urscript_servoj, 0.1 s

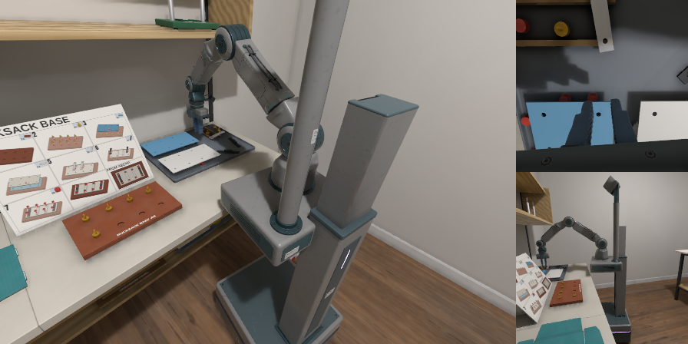R joints -12 49 -8 82 8 49 77, 654 73 78, -1 0 -100, -97 -25 1, 21. Torso joints 552. Base. Camera -375 513 593, 64 -53 -56, -59 -80 8
servoj([-0.2055, 0.8581, -0.1324, 1.4362, 0.1326, 0.8608, 1.3517])
rq_move(207)
set_torso([0.552])
set_base([0.000, 0.000, 0.0000])

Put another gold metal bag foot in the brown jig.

servoj([-0.1238, 0.9423, -0.1479, 1.2665, 0.1425, 0.9408, 1.3216])
set_base([0.000, 0.000, 0.0004])
